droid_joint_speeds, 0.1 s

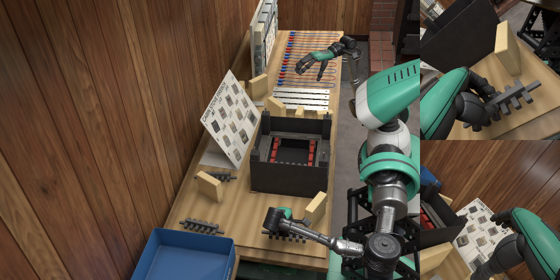R joints 25 48 53 124 99 -97 -8, 362 -361 315, 47 33 -82, 68 46 57, 96, tips 15 -12 123, 21 106 124, 4 106 125, -13 107 122, -28 104 102. L joints 77 89 -66 106 130 -86 -73, 376 336 92, -8 -5 -100, 1 100 -5, 6, tips 16 -36 124, 24 -57 126, 5 -58 124, -12 -58 121, -27 -53 109. Torso joints 227. Base. Camera 259 1339 1360, 26 -73 -63, -96 -25 -11

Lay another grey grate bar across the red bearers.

[0.00, 0.00, 0.00, 0.00, 0.00, 0.00, 0.00, 0.00, 0.000, 0.000, 0.000, 0.000, 0.000, 0.000, 0.000, 0.000, 0.000, 0.000, 0.000, 0.000, 0.000, 0.000, 0.000, 0.30, -0.22, 0.39, -0.05, 0.10, -0.42, 0.57, 1.00, 0.000, 0.000, 0.000, 0.000, 0.000, 0.000, 0.000, 0.000, 0.000, 0.000, 0.000, 0.000, 0.000, 0.000, 0.000, 0.000, 0.000, 0.000, 0.00]
